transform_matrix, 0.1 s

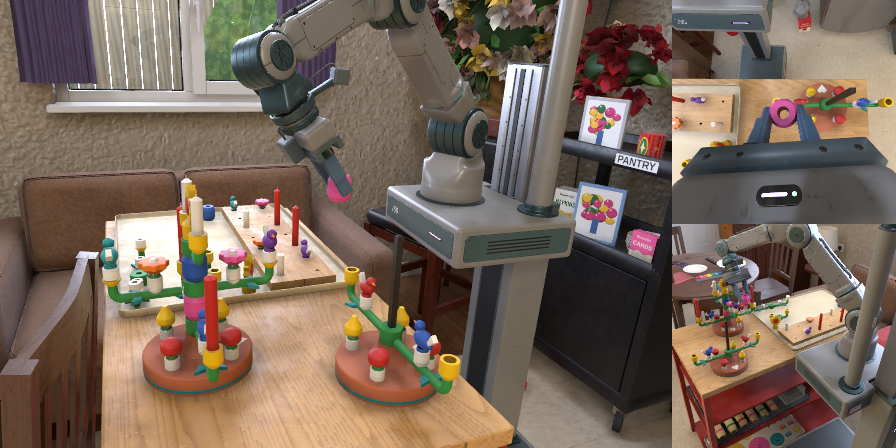R 462 301 286, -55 -9 -83, -15 99 -1, 33. Base. Camera 741 1062 493, -33 -89 -32, -94 33 4
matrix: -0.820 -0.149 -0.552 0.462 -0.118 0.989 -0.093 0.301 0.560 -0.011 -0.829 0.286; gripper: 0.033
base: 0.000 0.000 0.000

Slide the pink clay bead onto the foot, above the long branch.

matrix: -0.827 -0.107 -0.553 0.451 -0.086 0.994 -0.063 0.362 0.556 -0.005 -0.831 0.289; gripper: 0.000
